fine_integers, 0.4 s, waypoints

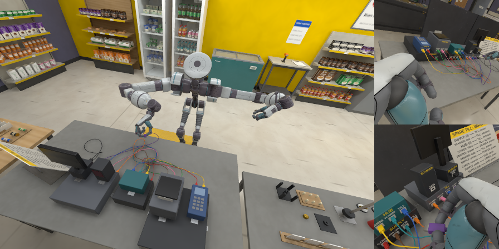R 776 -257 209, 59 39 -71, 54 -84 -1, 3, tips 24 41 133, 27 72 136, 9 56 78. L 442 520 346, -21 -74 -64, -97 26 1, 10, tips 24 -37 133, 26 -80 135, 9 -54 93. Base. Camera 1440 126 1013, -74 -9 -67, -20 98 9
77585,-25733,20884,-26040,-7566,-10777,280,2443,4060,13321,2685,7185,13578,852,5575,7782,44200,52025,34624,14416,-18707,6560,971,2424,-3677,13323,2592,-7986,13545,891,-5389,9271,0,0,0

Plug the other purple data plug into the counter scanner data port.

83054,-33698,18065,-27824,-4399,-10922,0,2747,6413,12071,3190,4935,12126,851,5528,7830,44251,52006,34606,14413,-18707,6549,1007,2356,-3647,13318,2608,-8032,13563,892,-5392,9283,5,0,0
